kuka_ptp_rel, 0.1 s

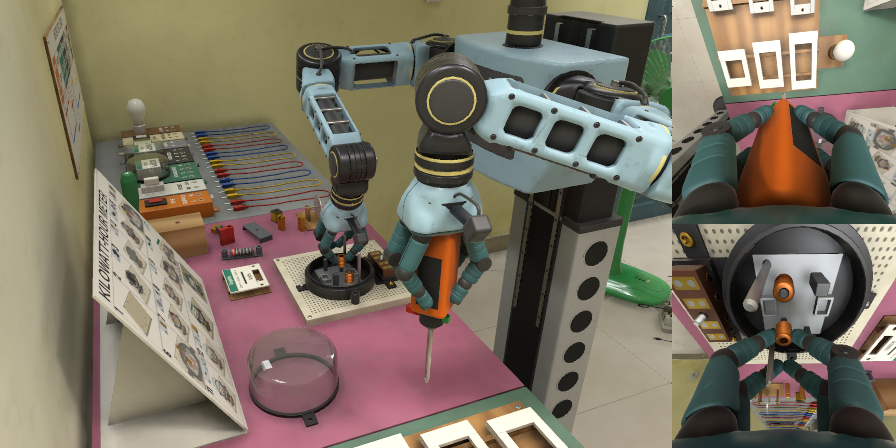R joints 92 13 -109 102 -93 91 -92, 384 -55 62, 0 -32 -95, 100 1 0, 12, tips 19 -14 131, 19 14 131, -19 6 128, -19 -8 128. L joints 99 77 -80 103 -84 107 22, 432 393 258, 0 0 -100, 100 -9 0, 19, tips 19 18 130, 19 -18 130, -19 -17 130, -19 17 130. Torso joints 678. Base. Camera 718 868 612, -30 -84 -45, -94 34 -1

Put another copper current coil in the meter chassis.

R: PTP_REL {A1 -0.21, A2 -0.05, A3 -0.18, A4 -0.17, A5 -0.22, A6 -0.20, A7 -0.05}
R: GRIP(0.0)
L: GRIP(4.6)
